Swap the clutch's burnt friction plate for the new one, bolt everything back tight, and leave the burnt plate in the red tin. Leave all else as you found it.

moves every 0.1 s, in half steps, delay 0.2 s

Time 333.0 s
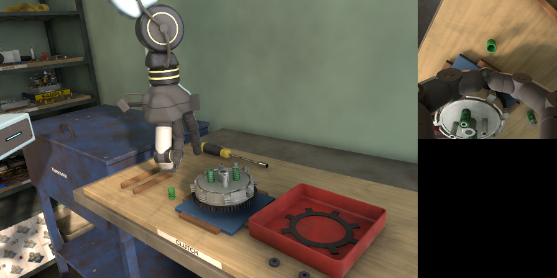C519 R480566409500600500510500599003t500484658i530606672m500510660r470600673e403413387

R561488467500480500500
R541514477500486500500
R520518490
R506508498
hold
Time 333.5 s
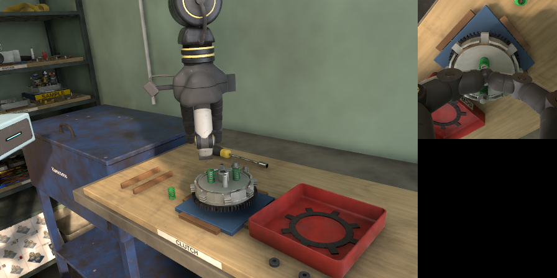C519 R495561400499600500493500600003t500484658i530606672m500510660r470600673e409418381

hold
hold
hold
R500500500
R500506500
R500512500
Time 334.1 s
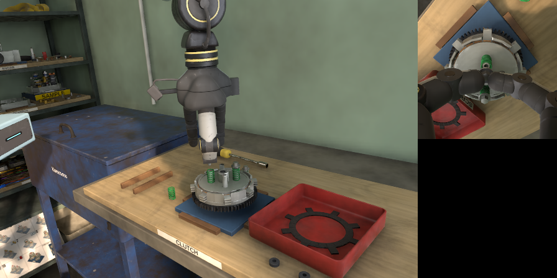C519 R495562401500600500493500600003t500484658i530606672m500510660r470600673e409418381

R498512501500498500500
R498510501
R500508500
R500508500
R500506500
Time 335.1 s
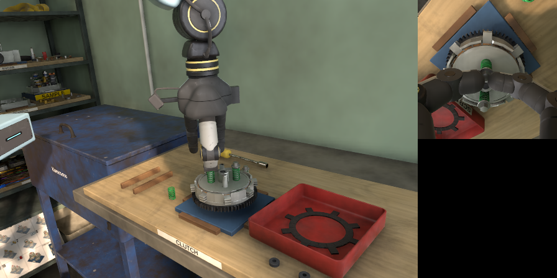C519 R495566401500600500492500600003t500485658i530606672m500511660r470600673e411420381

Rt500501499i500501499m500499499
Rt500499500i500499500m500501500
Ri500498502
Rt500498500i500496503m500501500
Rt500496500i500506496m500505500r500510494
Rt500494500i500513490m500507500r500517490
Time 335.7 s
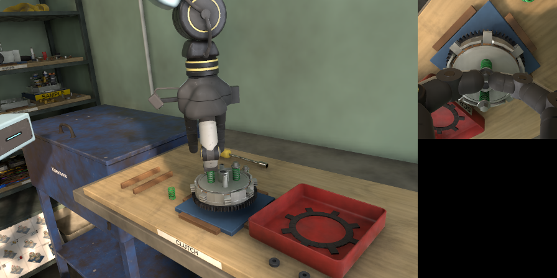C519 R495566401500600500492500600004t500484658i530605672m500511660r470600673e411420381

Rt500496500i500513490r500518489
Rt500498500r500514490
Ri500508494r500509493
hold
Ri500505496r500503497
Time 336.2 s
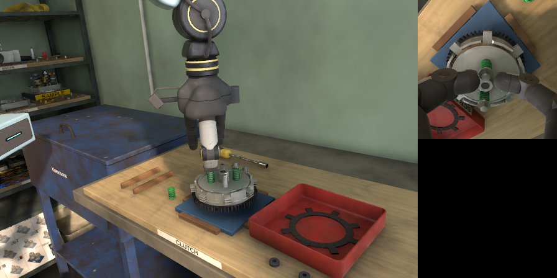C519 R495566401500600500492500600015t500479658i530615665m500518661r470621660e411420381

Ri500505496
Ri500505495r500501499
Ri500505495
Ri500504496
R500496500
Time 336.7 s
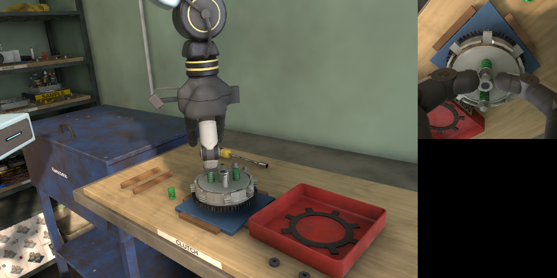C519 R495566401500600500492500600016t500479658i530622659m500518661r470625657e411420381

R500490500t500499500m500502500
R500484500t500495500m500505500
R498480501500502500500
R496472501500514500500
R494468502500530500500
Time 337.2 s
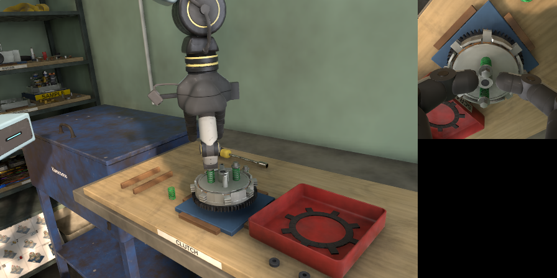C519 R495563401500600500493500600022t500476658i530624657m500522661r470625657e409419381

R489478505500552500500
R486494508500570500500
R484502509500580500500
R482502509500582500500
R483502507500582500500
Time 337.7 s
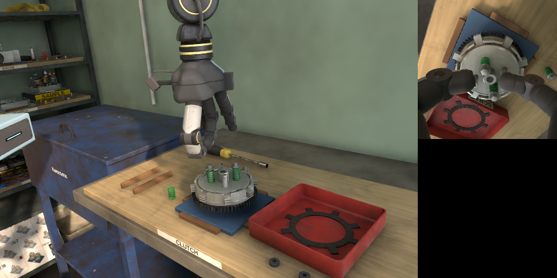C519 R492559402500600500541500591025t500474658i530624657m500523661r470625657e405415388

R483502507500582500500
R484502509500584500500
R482502509500584500500
R482502509500582500500
R481504508500582500500
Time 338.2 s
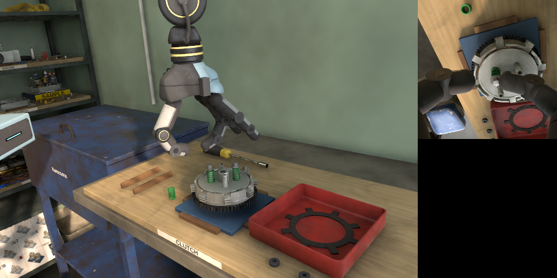C519 R488559404500600500592500538025t500474658i530624657m500523661r470625657e403412397

R483504507500582500500
R484504509500582500500
R484502509500582500500
R484502509500582500500e490494522
R482502509500582500500
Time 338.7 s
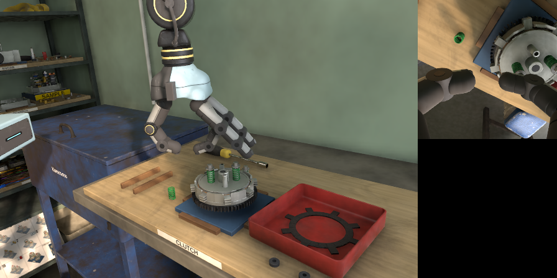C519 R483560406500600500594500465025t500474658i530624657m500523661r470625657e401410405

R481506508500582500500
R482514509500582500500
R484522509500582500500
R483530507500582500500
R483532507500582500500
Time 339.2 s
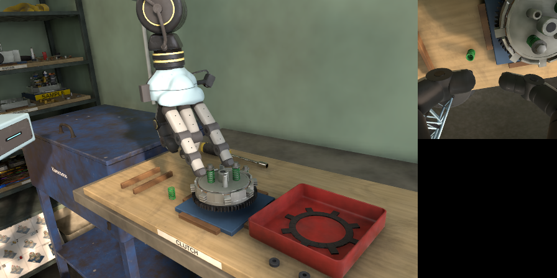C519 R479563409500600500545500411025t500474658i530624657m500523661r470625657e400410412

R484532509500582500500
R482532509500582500500
R483534507500582500500
R483534507500578500500
R487536506500562500500
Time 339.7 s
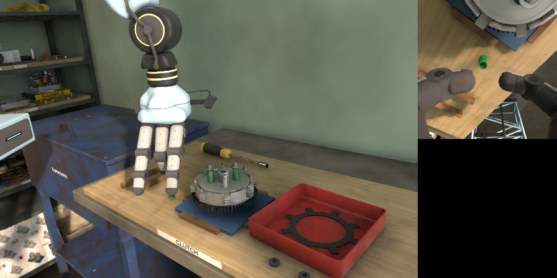C519 R474572411500600500472500404025t500474658i530624657m500523661r470625657e403412420

R491536505498544501500
R496526501498522501500
hold
hold
hold
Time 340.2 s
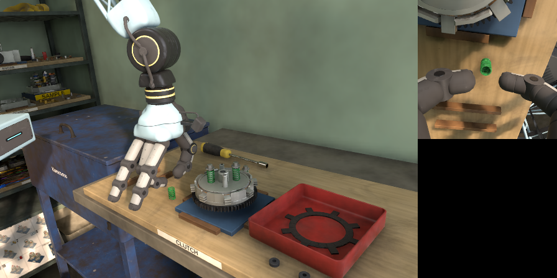C519 R473579412500600500441500419025t500474658i530624657m500523661r470625657e407416425

R498500501500500500500
hold
hold
hold
R501502502
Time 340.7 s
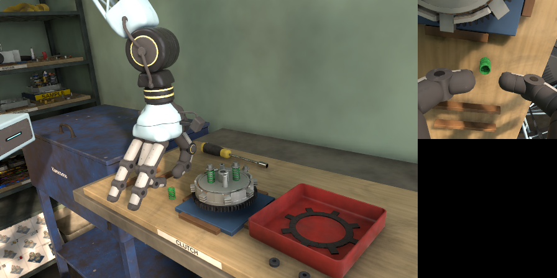C519 R472579412500600500441500419025t500474658i530624657m500523661r470625657e407415425

R501508504
R501522504
R501534502
R500534500
R498528501
R498520501
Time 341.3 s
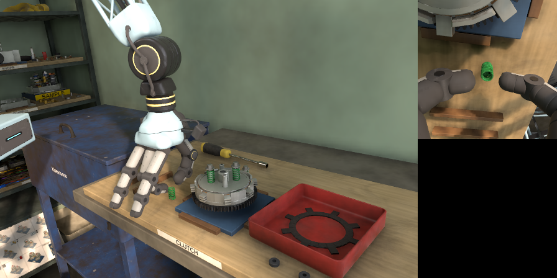C519 R473585413500600500441499419025t500474658i530624657m500523661r470625657e411418426

R500514500
R500508500
hold
hold
Rt500504500m500498499
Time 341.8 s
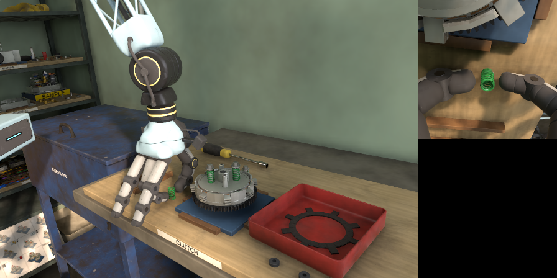C519 R472588413500600500441500419025t500474658i530624657m500523661r470625657e414420426

Rt500507500m500494499
hold
Rm500495500
Rt500503500m500495500
Rt500498500m500499500
Rt500499499i500496504m500498499r500495504
Ri500494505r500493506
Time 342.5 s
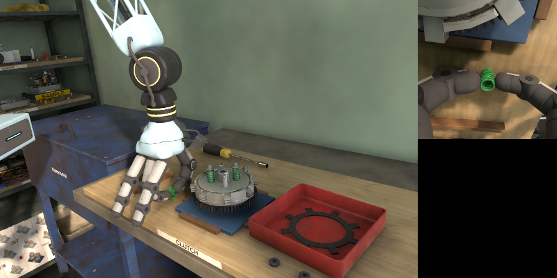C519 R472588413500600500441500419013t500480658i530624657m500517660r470625657e414420426

Rt500502499i500493506m500497499r500493506
Ri500493505r500492506
Ri500493505
Ri500494504r500495504
R500496500i500496503r500496503
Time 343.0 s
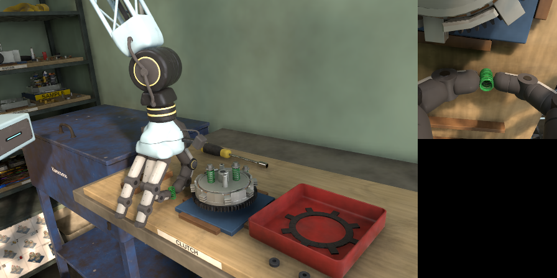C519 R472588413500600500441500419013t500480657i530615664m500516660r470614665e414420426

R500490500i500497502
R499486498
R499480498502498499500
R504466499502492499500
R510450497500480500500
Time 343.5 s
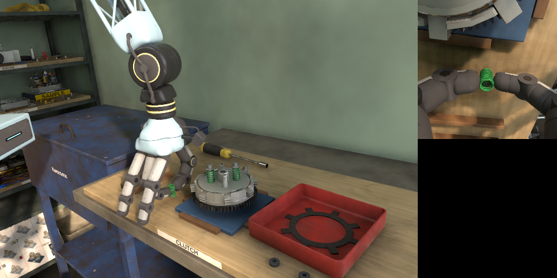C519 R472585413500600500441500419013t500480658i530611668m500516660r470611668e412419426

R522436496500454500500
R532428495500432500500
R537422491500422500500
R536424494501418502500
R538434493501418502500
